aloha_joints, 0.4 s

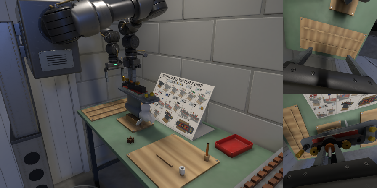R joints 103 3 -112 106 -66 7 10, 449 -31 272, 0 0 -100, 4 -100 0, 29. L joints 100 33 -124 113 -61 -2 79, 469 250 213, 0 0 -100, -100 -4 0, 110. Torso joints 854. Base. Camera -77 -959 560, 50 80 -34, 84 -54 -3
[1.752, 0.571, -2.159, 1.971, -1.057, -0.041, 1.378, 1.00, 1.804, 0.050, -1.950, 1.846, -1.155, 0.131, 0.172, 0.26, 0.854, 0.000, 0.000, 0.000]

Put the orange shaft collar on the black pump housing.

[1.752, 0.571, -2.159, 1.970, -1.057, -0.041, 1.378, 1.00, 1.787, 0.051, -1.960, 1.841, -1.149, 0.113, 0.165, 0.18, 0.854, 0.000, 0.000, 0.000]
